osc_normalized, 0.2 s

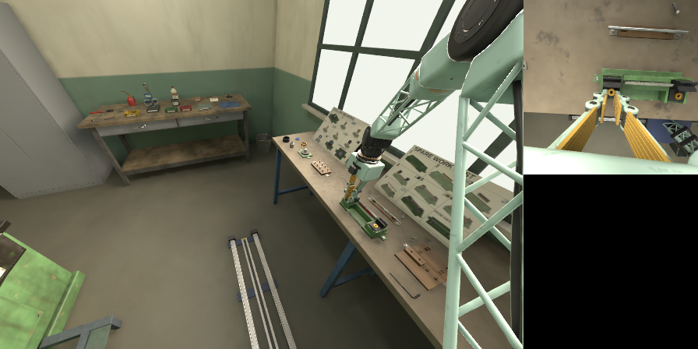R 821 167 73, 0 0 -100, -73 -68 0, 15. Base. Camera 54 252 728, 68 38 -63, 49 -87 0

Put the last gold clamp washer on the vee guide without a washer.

[0.000, 0.000, 0.000, -0.006, 0.000, 0.001, 0.71, 0.000, 0.000, 0.000]
